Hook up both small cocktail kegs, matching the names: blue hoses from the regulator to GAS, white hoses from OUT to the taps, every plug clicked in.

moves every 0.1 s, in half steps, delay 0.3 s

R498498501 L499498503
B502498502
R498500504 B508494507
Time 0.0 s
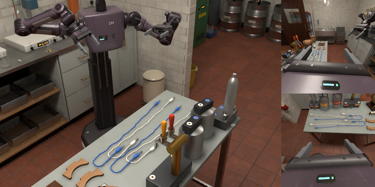C532 R426661640561573470451505413110e315638676 L514650662438507422423509563110e542695771

L497500499 B517488514
B525482520
B532476526
B539471531
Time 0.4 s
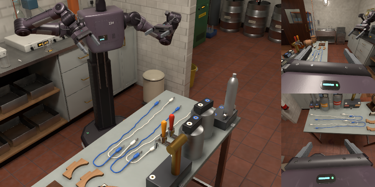C532 R427661638561573471452505412110e315638673 L515649662439507421422510561110e542695770

B545468535
B548466538
B551464541
B553463543
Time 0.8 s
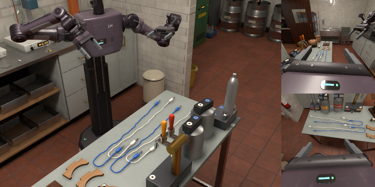C532 R434661619564573476460505408110e319638648 L520650650446507416417509554110e538695762

B554462544
B552463542
B550465540
B547467538
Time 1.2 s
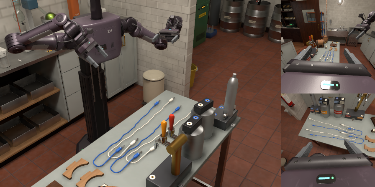C532 R447661593566573485472505404110e330638608 L529650635457507410410509543110e532695749

B542470534
B535474529
B529479524
B522484518
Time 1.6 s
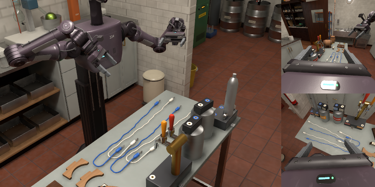C532 R463662570568573493484505401110e345638570 L539650622469507405406509532110e528695735

B513490511
B505496504
hold
hold
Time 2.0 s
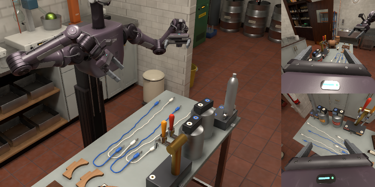C532 R473662559568573498491505401110e357638548 L545650615475507403404509525110e526695727

hold
hold
hold
hold
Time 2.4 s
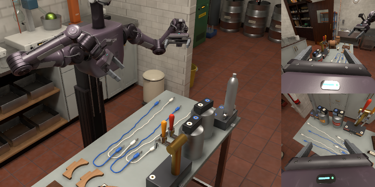C532 R473661560568573498491505400110e358638546 L545650616476507403404510525110e526695726

R497498502
hold
hold
hold
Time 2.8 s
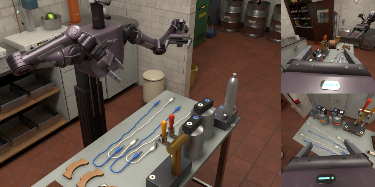C532 R474662559568573498491505401110e358638546 L546650615476507403404509525110e527695726

hold
R499500498504502500500
R500498496507504500500
R498498494511506498500
R499498491515510498500e499510498
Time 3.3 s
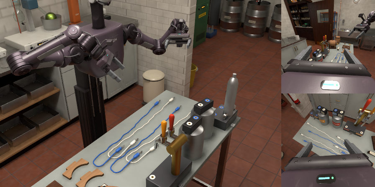C532 R474661559568573498491505401110e358638546 L546650616476507403404509525110e526695726

R500500488518512498500e497508499
R500500486521512499500e499510498
R502500485525514498500e504516495
R504502483529516498500e503522493
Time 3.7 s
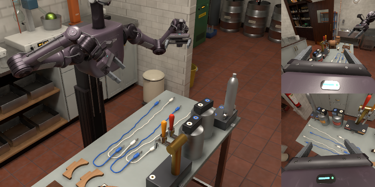C532 R474661557569573501486514402110e358640545 L546650616476507403404509525110e526695726

R505506482532518498500e503522493
R507508481533518500500e507518493
R510512482536518501500e510522489
R511516484539518501500e514524489
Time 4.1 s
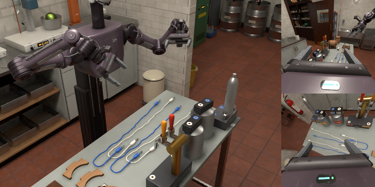C532 R475662553570571507476533408110e359644544 L546650616476507403404509525110e526695726

R513516483540520503500e514524489
R515522486540520508500e517528487
R517528489541518509500e525528484
R521530492542516511500e529526482
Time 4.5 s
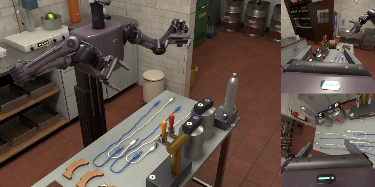C532 R478665549571568517464556425110e361650542 L546650616476507403404509525110e526695726

R522536493542516514500e533526481
R526536496540516515500e535520480
R528540499541516519500e541514479
R527544502537516521500e543510478
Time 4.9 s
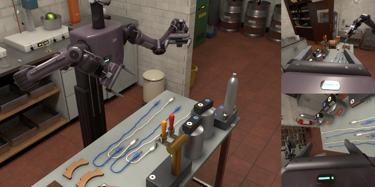C532 R483671546570565529451574453110e366655538 L545650616476507403404509525110e526695726

R525546503532516525500e544504479
R524548504532516527500e546504483
R523550502528516529500e549496481
R519552500524516530500e546490483
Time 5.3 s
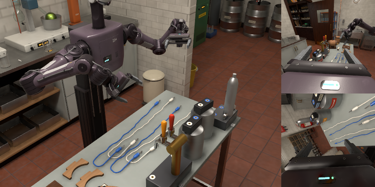C532 R489680545566564541436576484110e373658534 L546650615476507403404509525110e526695726

R517550496521518529500e543488485
R512550492518518531500e545484488
R507548489513518532500e545482488
R502546485510520531500e539478494
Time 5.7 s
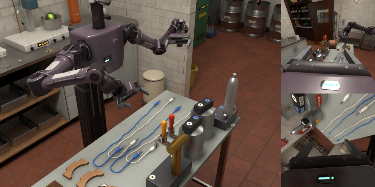C532 R495691545556567548421560509110e383657531 L546650615476507403404509525110e526695726

R498544478508520531500e536470494
R494538473505520530500e537468495
R491534470501522528500e532472498
R489530467500522526500e531474500
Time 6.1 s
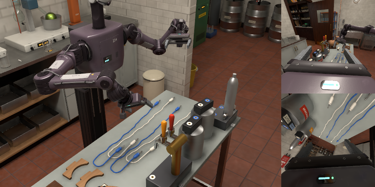C532 R497703542546574549411537527110e391653529 L546650616476507403404509525110e526695726

R486524464498520523500e526472500
R485520462497518521500e524470501
R483516461496518519500e523474502
R482510464495518518500e521478503
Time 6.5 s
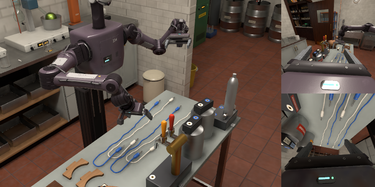C532 R495711535537582544411517543110e398646528 L546650616476507403404509525110e526695726

R484506467495516515500e518480503
R486504471496514512500e518484503
R487502475496512509500e514484503
R488500481495508508500e511488502
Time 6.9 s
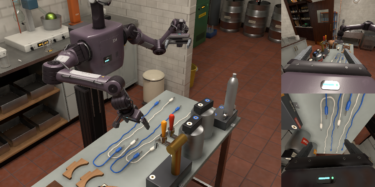C532 R492715526530588537417505555110e401641529 L546650616476507403404509525110e526695726

R492500488496504505500e508492502
R494500494e507498500
R497498499500502500500e507498500
hold
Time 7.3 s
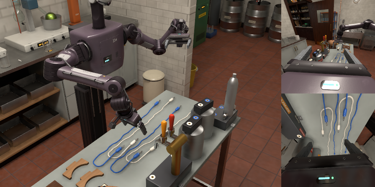C532 R489715520526591532422500562110e403637529 L546650616476507403404509525110e526695726

hold
hold
hold
R497498502
